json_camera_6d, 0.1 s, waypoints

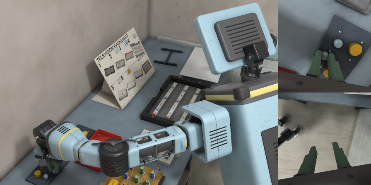R 542 -85 1626, -1 80 59, 12 -59 80, 36. L -347 313 1270, -2 81 59, -97 -16 19, 16. Base. Camera 1025, 1 -81 -59
{"right": {"position": [0.542, -0.085, 1.626], "rotation": [-0.993, -0.076, 0.094, 0.121, -0.590, 0.798], "gripper": 0.036}, "left": {"position": [-0.347, 0.313, 1.270], "rotation": [-0.246, 0.566, -0.787, -0.969, -0.159, 0.188], "gripper": 0.016}, "base": [0.000, 0.000, 0.000]}

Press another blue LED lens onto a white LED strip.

{"right": {"position": [0.542, -0.085, 1.626], "rotation": [-0.992, -0.072, 0.099, 0.123, -0.592, 0.796], "gripper": 0.036}, "left": {"position": [-0.347, 0.298, 1.259], "rotation": [-0.243, 0.565, -0.789, -0.970, -0.150, 0.191], "gripper": 0.000}, "base": [0.000, 0.000, -0.001]}
